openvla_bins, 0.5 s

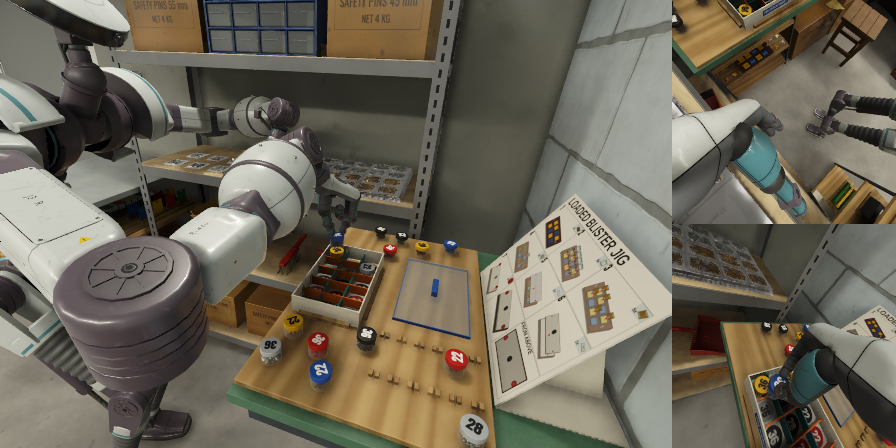R 5 12 847, -4 88 48, 90 -17 40, 3, tips 22 42 154, 24 75 156, 9 55 80. L -293 -155 1126, -76 52 39, -50 -85 17, 119, tips 21 14 152, 30 -130 154, 6 -130 154. Base. Camera 1352, 4 -90 -44

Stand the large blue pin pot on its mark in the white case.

95 166 50 128 128 128 0 128 128 128 129 127 128 128 128 127 128 128 128 128 128 128 255 128 128 128 128 128 128 128 128 128 128 128 128
